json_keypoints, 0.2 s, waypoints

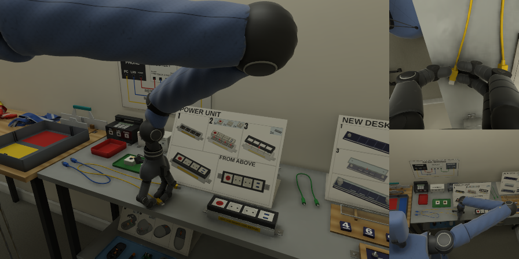R 463 -410 2, 0 0 -100, 97 -22 0, 8, tips 0 -16 158, 15 14 160, -15 15 160. Base. Camera -196 -862 593, 84 39 -38, 42 -91 0
{"arm": {"points": [462.3, -410.2, 121.9, 449.1, -406.9, 1.8, 476.5, -413.2, 2.0], "thumb": [0.0, -16.1, 158.2], "index": [15.2, 14.3, 159.8], "middle": [-15.2, 14.6, 159.8]}, "base": [0.0, 0.0, 0.000]}

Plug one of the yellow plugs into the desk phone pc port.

{"arm": {"points": [462.1, -409.8, 126.3, 452.4, -407.2, 6.3, 471.9, -411.7, 6.4], "thumb": [0.0, -12.2, 157.0], "index": [15.2, 10.7, 158.6], "middle": [-15.2, 10.8, 158.6]}}
